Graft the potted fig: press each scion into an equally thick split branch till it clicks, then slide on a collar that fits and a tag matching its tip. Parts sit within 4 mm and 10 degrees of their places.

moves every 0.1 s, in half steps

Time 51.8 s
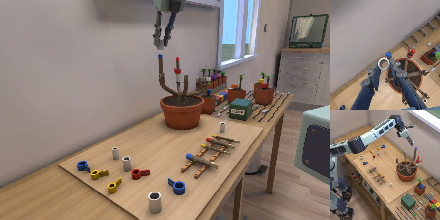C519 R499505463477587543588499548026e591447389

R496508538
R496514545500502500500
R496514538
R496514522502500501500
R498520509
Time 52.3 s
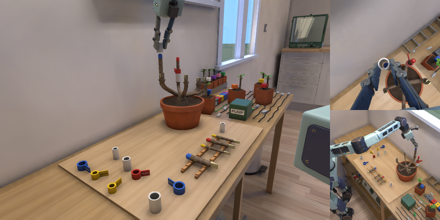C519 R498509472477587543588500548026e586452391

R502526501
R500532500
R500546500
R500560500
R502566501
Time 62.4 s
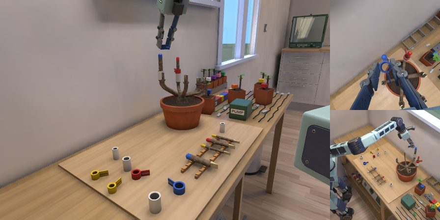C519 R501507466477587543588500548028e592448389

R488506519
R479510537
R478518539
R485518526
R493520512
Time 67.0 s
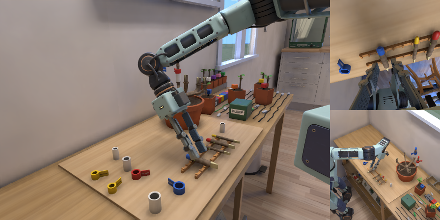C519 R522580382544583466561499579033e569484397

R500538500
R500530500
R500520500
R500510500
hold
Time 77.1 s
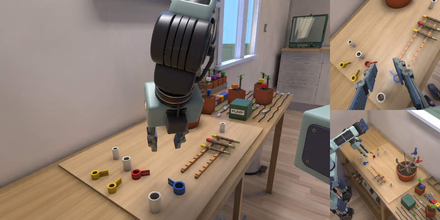C519 R499563357489582556598500520045e543449377

R474554412487474497500
R477552415487474497500
R479544429490478497500
R484532448492484497500
R492518471496490499500
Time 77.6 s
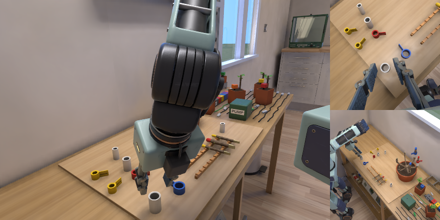C519 R493575338481587546592499539045e530460372

hold
hold
R499498502
hold
hold
R500518500
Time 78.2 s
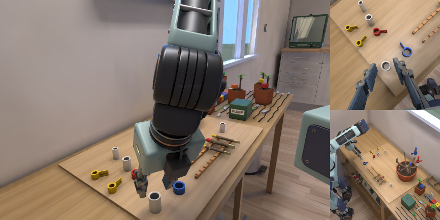C519 R493575338480587545592500540045e530460372

R500534500e489534504
R498540499
R500538500
R501530498
R500520500
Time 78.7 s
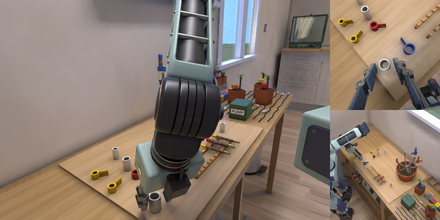C519 R493584338480587545592500540045e526468372

R500510500
hold
hold
R500500500500500500479
hold
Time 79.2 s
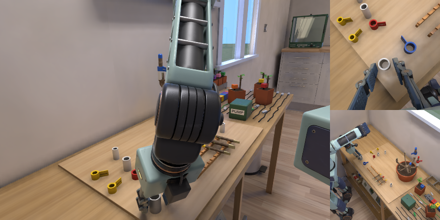C519 R493585338480587545592500540038e526469372

hold
hold
hold
hold
R504470511
R509442524500502500500
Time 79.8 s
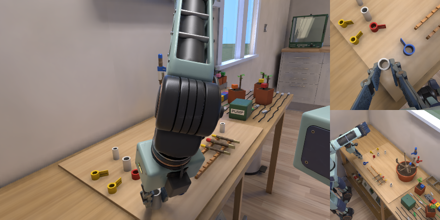C519 R494581339480587545592500540026e527467372

R516434548500504500500
R521438564500506500500
R525440577500506500500e593434533
R527440583500506500500e601436529
R528442585500506500500e601436516
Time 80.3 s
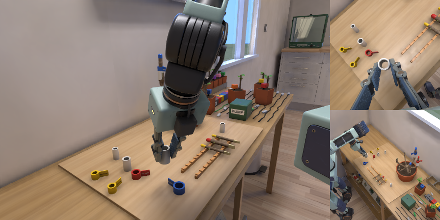C519 R500564358483587546594500535026e549449380

R528442585501506498500e599436505
R528442582501506498500e599440495
R527442583500506500500e597444486
R528444585502508501500e592450482
R528444585502508501500e584458479
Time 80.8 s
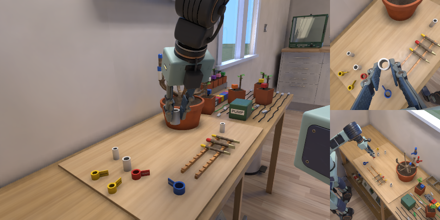C519 R508549381486587547596500529026e576433379

R526446585500506500500e578464477
R527448586501506498500e569470475
R529450587503506500500e561478476
R529452587502508501500e556482480
R530454589502508501500e549488485
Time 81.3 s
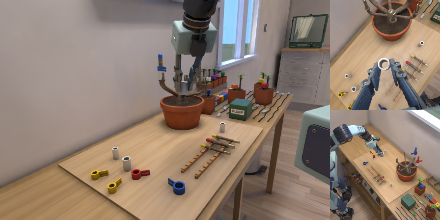C519 R516535404488587548597500523026e595425372

R529456590500506500500e543496487
R531456591501506498500e539500492
R531458591503508500500e532504497
R531460591502508501500
R531462591502508501500
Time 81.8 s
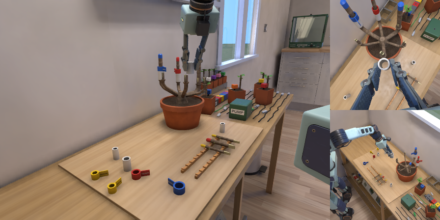C519 R524523429492587548599500517026e605426371

R531462591503506500500
R531462594501506498500
R531462594500508500500e511524518
R529464590502508501500e507524520
R526470575503506500500e502518517
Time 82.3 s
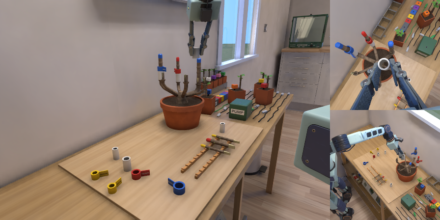C519 R532513454495587549599500511026e609431375

R519476557503504500500
R510488530
hold
hold
hold
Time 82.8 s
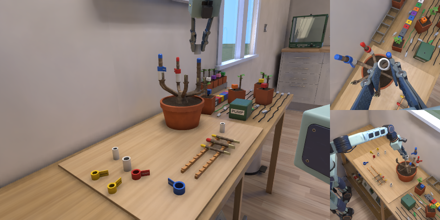C519 R534511459495587549600500509026e609433377

R506504522
R513510543
R514516544
R513518533
R507518518
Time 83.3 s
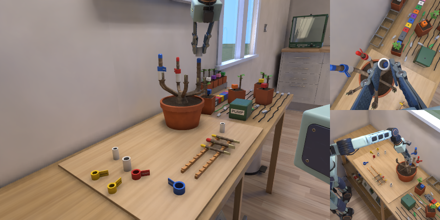C519 R537514468495587549600500509026e608437380

R501524506
R500540500
R500554500
R500566500
R500572500e498532519
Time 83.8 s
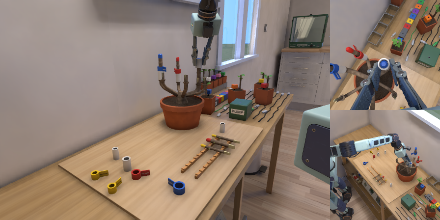C519 R537526469495587549600500509026e608441383

R500574500e497534520
R498568499e495530519
R501554498e496524515
R500538500500500500515
R500520500
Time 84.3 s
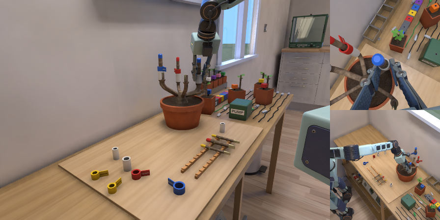C519 R537542469496587549600500509026e607449387

hold
R501500498
hold
hold
hold
R502476481
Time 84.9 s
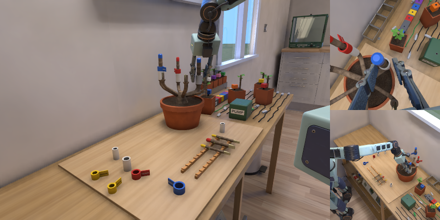C519 R537543468496587549600500509041e607449388

R505456461500500500506
R507462442498498499500
R508488430496498499500
R509512419496498499500e524472475
R510526407496498499500e523478477
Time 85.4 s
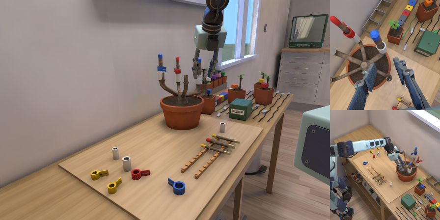C519 R539538452495587548599500511047e612439380

R510532404496496499500e517480478
R507534405494496501500e512482481
R503534407494496501500e505484486
R497536405496496499500e496490495
R490536407494496498500e489498502
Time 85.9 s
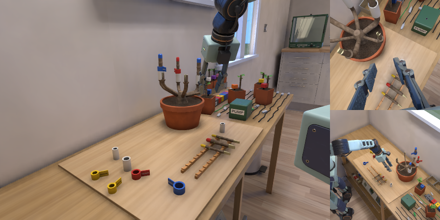C519 R540547427493589545599500514047e614434376

R484534409e481502508
R478536410496498499500e472508517
R471536413496498499500e465516523
R464536412496496499500e453522529
R458536413496496499500e442528533
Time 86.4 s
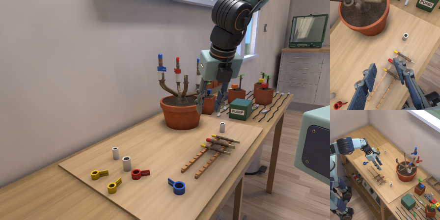C519 R533556402493590542599500517047e606437381

R454536415e430532535
R453536416496498499500e422538533
R452536415e413542532
R453536414496498499500e409544526
R453536414e404548520
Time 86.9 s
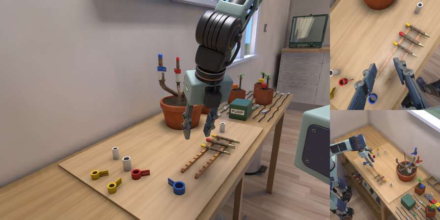C519 R521566379493591540598500519047e583447389

R454534415497496500500e402550510
R452534415497496500500e400548502
R455534418496498499500e402548493
R462530431e417542490
R473520449497498500500e441534488
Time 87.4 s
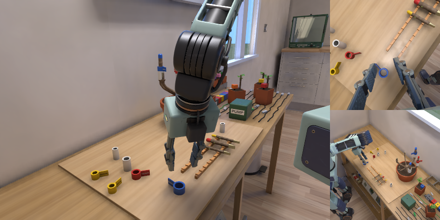C519 R509575357492592538598500521047e557460389

R486510472
R494504491
hold
hold
R500516500
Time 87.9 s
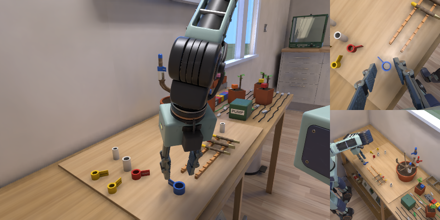C519 R507577354492593537598500521047e553463388

R500534500
R500540500
R498536499
R500530500
R500522500
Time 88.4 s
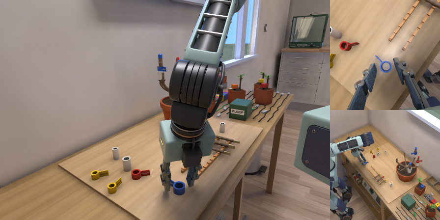C519 R507586354492593537598500521047e550470389

R500510500
hold
hold
R500500500500500500479
hold
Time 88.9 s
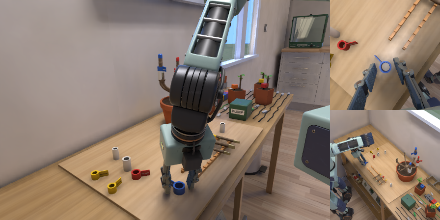C519 R507587354492593537598500521044e549471389

hold
hold
hold
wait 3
R503468510e520476503
R507438523e543446503
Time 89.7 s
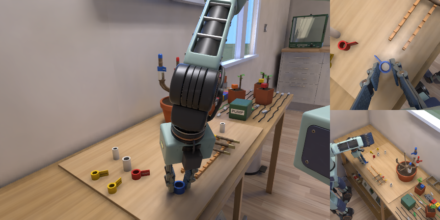C519 R507587354492593537598500522028e551469389

R513426543e568426504
R517426561e584424502
R520426573e595428497
R522428577e598430490
R522430577e596438483
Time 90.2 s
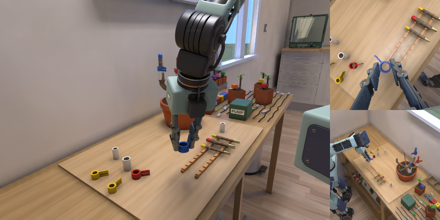C519 R512564371492593537598500522028e574449389

R520430576e588444477
R522428577503502500500e583450473
R522430577
R521434579
R522436580
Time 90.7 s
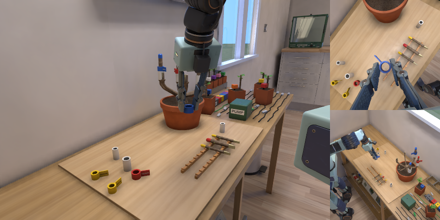C519 R517545391492592537598500521028e597436381

R524440581e561486479
R524442584
R524448587
R524450587
R525454589500502500500e531510496
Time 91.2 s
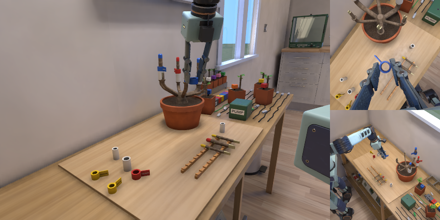C519 R524530414492593537598500521028e611433377

R526458591e526516502
R527462593e519516505
R528464595e512516507
R527468596e507520513
R528470599e502522517
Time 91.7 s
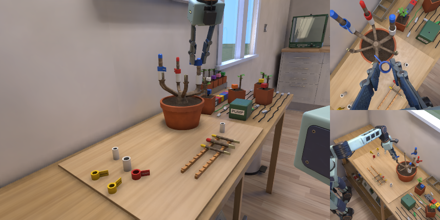C519 R532519440492593536598500520028e615439379

R529472597503502500500e497522518
R527472596
R522478580
R517484561
R509490532
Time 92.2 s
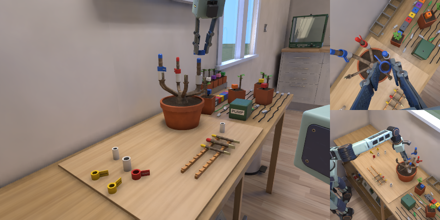C519 R538513462493593537598500519028e613444383

hold
hold
hold
R497506520
R492512537
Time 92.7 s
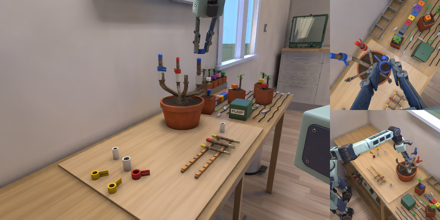C519 R538513464493592538598500519028e612445384

R490520536
R493520522
R497520510
R500526503
R500540500
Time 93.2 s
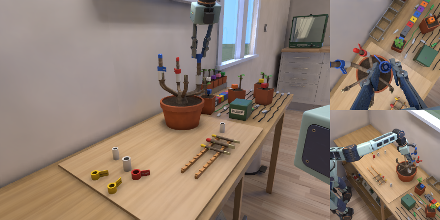C519 R537518470493593537598500519028e609449388

R500550500
R500558500e507528510
R500558500
R500548500
R500534500500500500514
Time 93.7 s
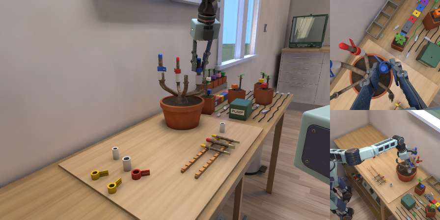C519 R537533470493592537598500519028e610455390

R501518498
hold
hold
hold
hold
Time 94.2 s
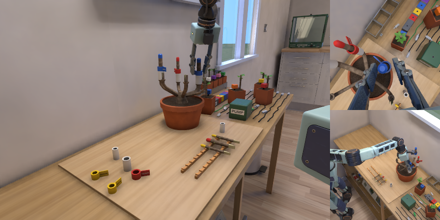C519 R537535470493592538598499519043e610456390

R502474484498496499500
R507450465496494499483
R513452447493490500500
R517474435490484497500
R519498422485478496500e540492480
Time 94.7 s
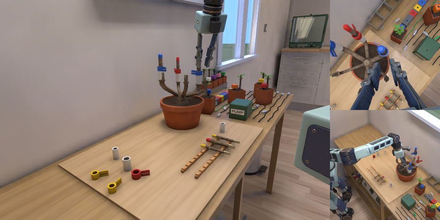C519 R540527458491594532596499529026e615450385

R520512412482476494500e542502484
R521532413480474493500
R519548422482474491500
R515566434483474492500
R515578441483474492500
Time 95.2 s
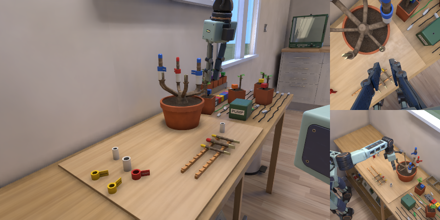C519 R544536439492598516587499549026e624452383

R514586448483474489500e504542518
R512588451486476489500e497546520
R511590453486476489500e491544521
R512588451486476489500e490542520
R512588451487476487500e484542521
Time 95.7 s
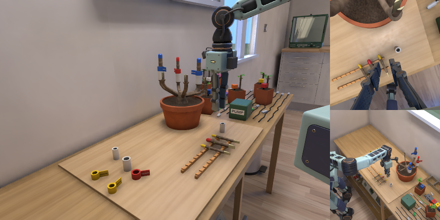C519 R548563424501600500572499569026e623463388

R512586454488476489500e483540519
R509572462490480490500e481538518
R506552472493486492500
R504528485
R501508496
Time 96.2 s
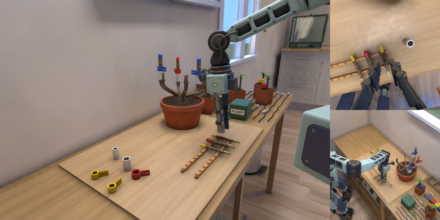C519 R550577416508600495562499578026e619472392

R501500498500500500500
R500500500
R500502500
R500516500
R500534500
R500540500
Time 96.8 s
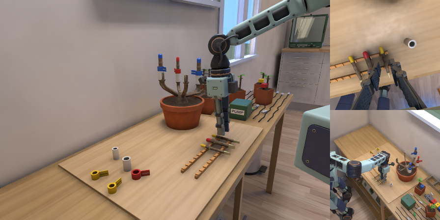C519 R550581416508599494562499579026e619474393

R500536500
R500528500
R500520500
R500510500
hold
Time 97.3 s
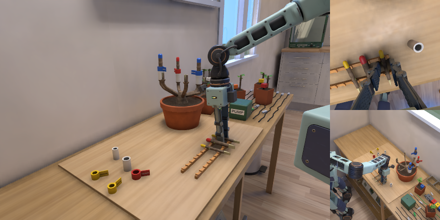C519 R550588416508599494562499578026e617477394

R500500500
R500500500500500500474
hold
hold
hold
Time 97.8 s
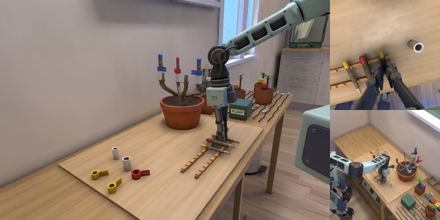C519 R550588416508599494562499578008e617477394

hold
hold
hold
hold
R495466504503504502500e509486494
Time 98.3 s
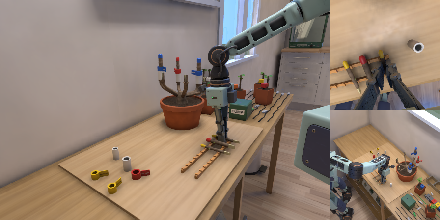C519 R550588416508599494562499578008e617477394

R490432507505508506500e521464486
R484414511508516509500e525452481
R477414513510524513500
R474414518513528515500
R471414518516530515500
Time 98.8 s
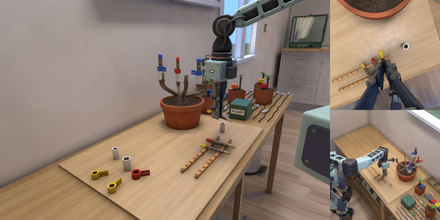C519 R545564420497600505576499565008e623465389

R469414517519530515500e513450477
R470416520519528515500
R470418520517528513500
R470420520519528512500
R471426518523528510500e486450479
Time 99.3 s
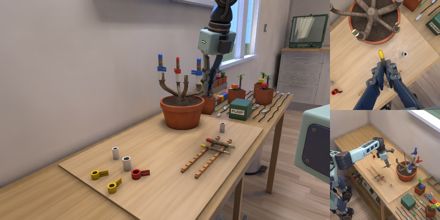C519 R536542425489596525591500542008e624450382

R471432518523528510500
R470438520523528510500
R470446520524528508500
R470452520526528505500
R470458520526526505500e450468497
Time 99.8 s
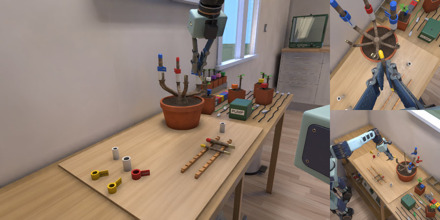C519 R528526430492587549599500517008e616437378

R470466520525526504500e446476502
R471472521526526502500e436480504
R470478520527526501500e427486507
R470484520528526499500e420494512
R470488523530524497500e416504514
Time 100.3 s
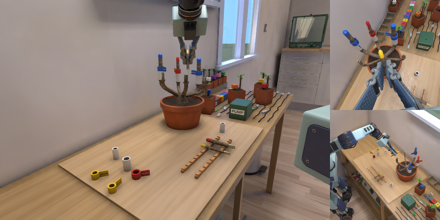C519 R520520435505572569600500492008e598433379

R469490521530524497500
R468494519528524496500
R470492520529524495500
R470494520528524493500
R471494518526524492500
